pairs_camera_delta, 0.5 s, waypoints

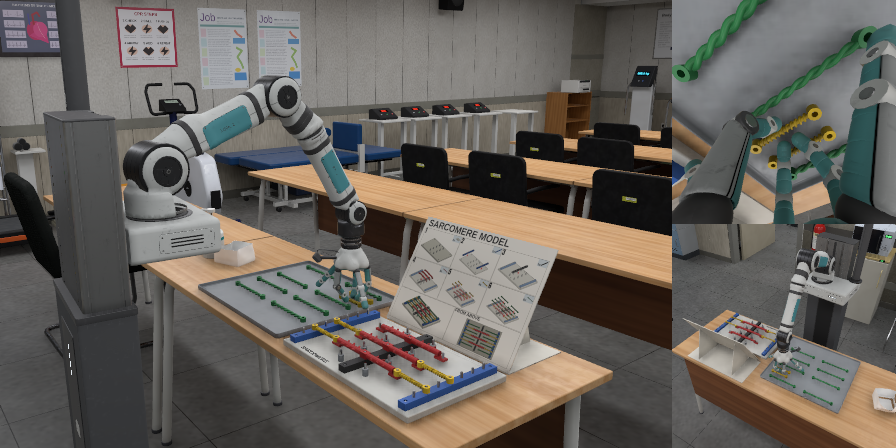R 45 209 1899, 1 97 24, 81 -15 57, 20, tips 0 -18 147, 113 -37 129, 10 15 146, -11 15 146, -110 -36 132. Base. Camera 1404, -1 -97 -24

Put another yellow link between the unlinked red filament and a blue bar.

position x=+0 y=+3 z=+0 rotation rx=+0.1 ry=+0.0 rz=-0.1 grip=-6 thumb thumb_x=+0 thumb_y=+5 thumb_z=-1 index index_x=+0 index_y=+0 index_z=+0 middle middle_x=-2 middle_y=-3 middle_z=+0 ring ring_x=+3 ring_y=-3 ring_z=+0 little little_x=-2 little_y=-1 little_z=-2 | base forward=+0 left=+0 turn_left=+0.0
